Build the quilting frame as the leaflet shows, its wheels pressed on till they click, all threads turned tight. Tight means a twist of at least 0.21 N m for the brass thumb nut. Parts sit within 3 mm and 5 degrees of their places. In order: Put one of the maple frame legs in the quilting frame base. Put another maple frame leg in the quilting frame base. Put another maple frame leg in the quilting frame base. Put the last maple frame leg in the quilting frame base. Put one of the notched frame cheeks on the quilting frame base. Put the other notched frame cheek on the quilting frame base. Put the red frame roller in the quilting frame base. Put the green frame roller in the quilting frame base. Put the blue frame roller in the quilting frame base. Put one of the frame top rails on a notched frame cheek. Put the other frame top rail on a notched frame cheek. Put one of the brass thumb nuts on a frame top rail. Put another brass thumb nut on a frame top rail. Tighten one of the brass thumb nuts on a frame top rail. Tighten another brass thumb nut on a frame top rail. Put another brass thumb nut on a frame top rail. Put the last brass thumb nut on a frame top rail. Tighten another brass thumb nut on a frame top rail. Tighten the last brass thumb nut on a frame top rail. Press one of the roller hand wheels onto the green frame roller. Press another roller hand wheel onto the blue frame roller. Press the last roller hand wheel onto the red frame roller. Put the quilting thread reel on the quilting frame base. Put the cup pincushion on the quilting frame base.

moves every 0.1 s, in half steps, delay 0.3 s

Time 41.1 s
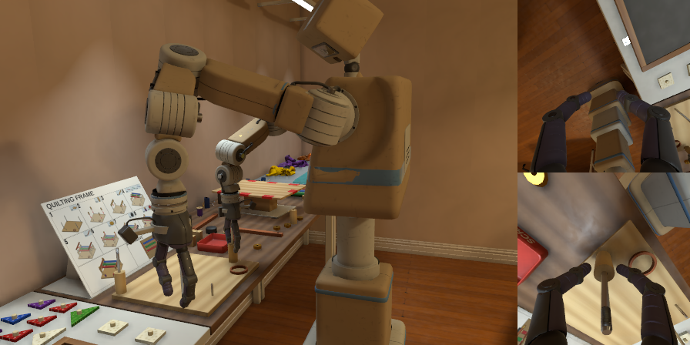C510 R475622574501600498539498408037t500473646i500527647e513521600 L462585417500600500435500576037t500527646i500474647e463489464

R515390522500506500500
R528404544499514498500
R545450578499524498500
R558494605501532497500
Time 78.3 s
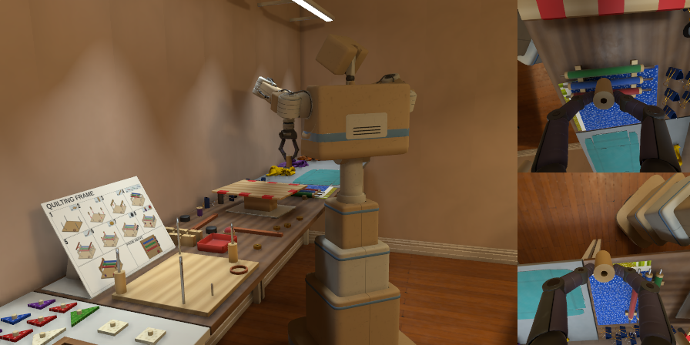C510 R624583819500600500451500413022t500480645i500519647e671494804 L536584796500600501414500551023t500520645i500481646e507495756

B478526547
B472532560
B468536568
B467538571
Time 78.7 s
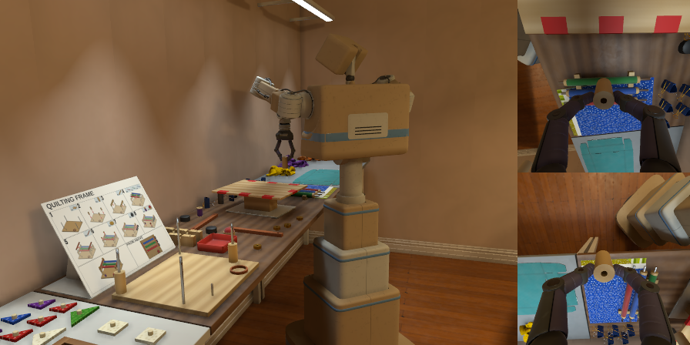C510 R616585818499600499456499410022t500480645i500519647e663494803 L530584790499600499411500546023t500520645i500480646e501495745

B469536566
Ri500480492 B472532558
B478526547
B486517532
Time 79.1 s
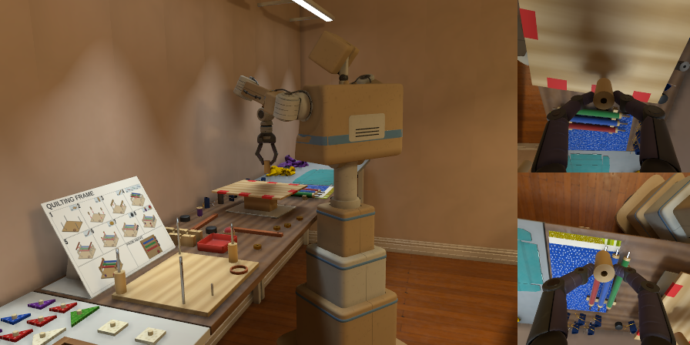C510 R584583800500600500474500403022t500480645i500519647e635493796 L505584756500600500404500529023t500520645i500481646e486494709

B493509516
L504498505498502501500 B496508512
B495516523
B492528540
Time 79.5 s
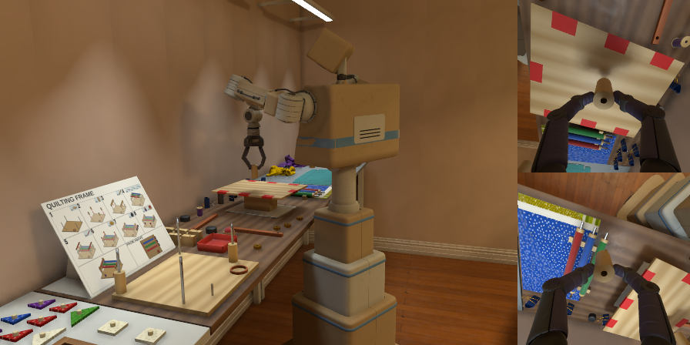C510 R564583784500600500487500401022t500480645i500519647e615494787 L492584730500600501401500515023t500520645i500481646e480495681

B488538555
B485545564
B483548569
B483547568
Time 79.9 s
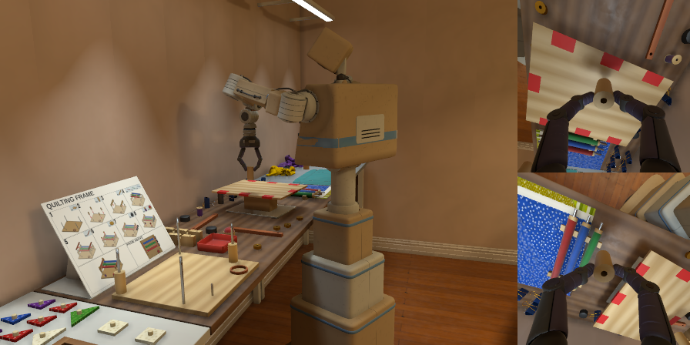C510 R554584779499600499494499400022t500480645i500519647e603494783 L486584719499600499400499509023t500520645i500480646e476494667

B485542563
B488535552
B491526538
B496514520
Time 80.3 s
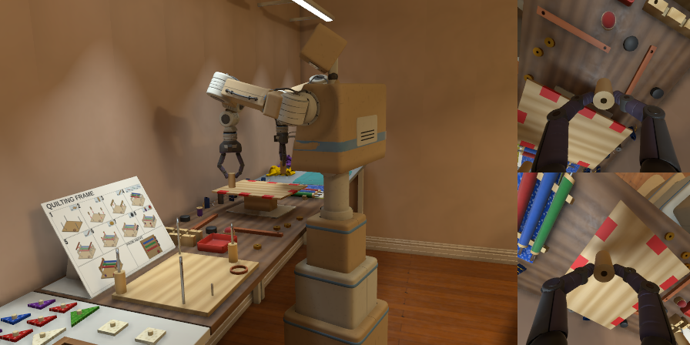C510 R523584750500600500514500401022t500480645i500519647e572494766 L467584679500600500401500490023t500520645i500481646e469494628

B499508511
B501513517
B502524533
B502536549
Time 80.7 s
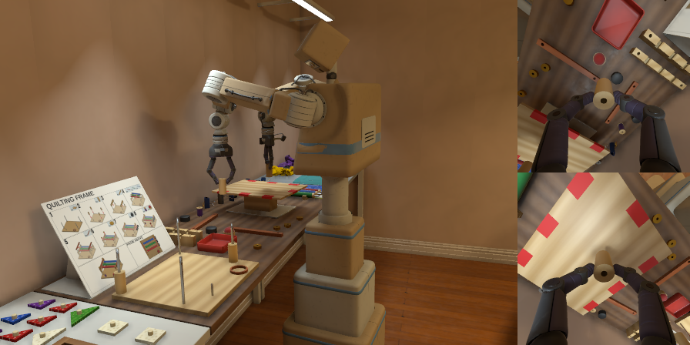C510 R509583732500600500525500403022t500480645i500519647e555494754 L461584654500600500402500478023t500520645i500481646e469494606

B502544561
B502549568
B502549570
B502547567
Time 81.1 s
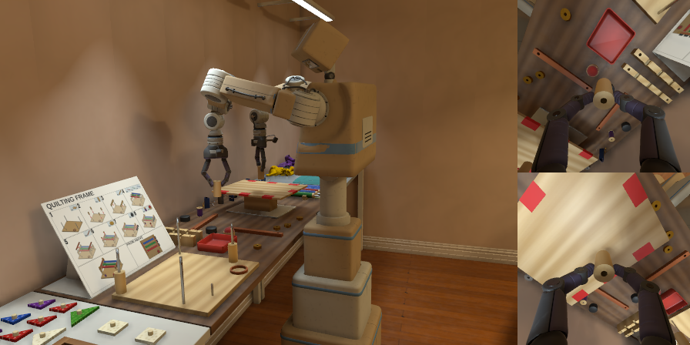C510 R496584720500600499533499406022t500480645i500519647e539494744 L456584639500600499405499470023t500520645i500481646e467495588

B502541558
B502533546
B501522529
B501511514
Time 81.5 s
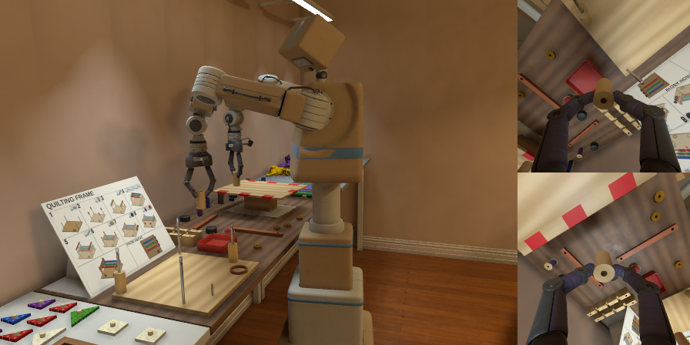C510 R471584685500600500551500414022t500480645i500519647e509494718 L447584597500600500412500452023t500520645i500481646e468494552

B503508513
B508516525
B513528542
B517537555
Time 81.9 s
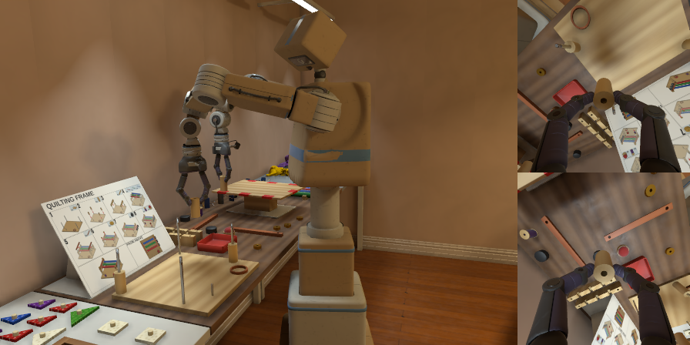C510 R461584666500600500559500419022t500480645i500519647e496494704 L446584577500600500417500444023t500520645i500481646e471494534

B520543564
B520546568
B520545567
B518542563
